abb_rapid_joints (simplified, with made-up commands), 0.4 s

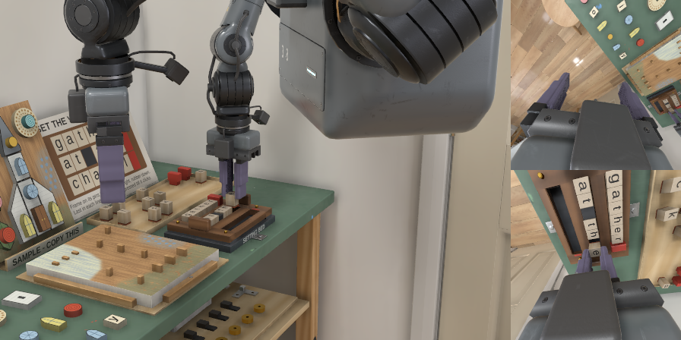R joints 28 117 -97 124 -22 -8 39, 82 -547 66, 0 0 -100, 78 -63 0, 19. L joints 138 -7 -122 119 -35 26 -146, 317 -46 268, 0 0 -100, 0 -100 0, 94. Torso joints 592. Base. Camera 319 927 587, -18 -94 -31, -98 19 0
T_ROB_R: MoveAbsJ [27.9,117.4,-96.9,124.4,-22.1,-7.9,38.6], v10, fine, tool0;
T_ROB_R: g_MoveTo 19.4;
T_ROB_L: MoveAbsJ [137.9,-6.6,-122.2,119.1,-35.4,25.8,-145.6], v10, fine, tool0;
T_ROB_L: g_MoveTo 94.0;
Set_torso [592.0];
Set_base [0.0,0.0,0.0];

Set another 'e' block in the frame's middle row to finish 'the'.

T_ROB_R: MoveAbsJ [27.8,116.8,-96.9,124.2,-22.0,-8.2,38.7], v10, fine, tool0;
T_ROB_R: g_MoveTo 0.4;
Set_base [-0.1,0.1,0.0];
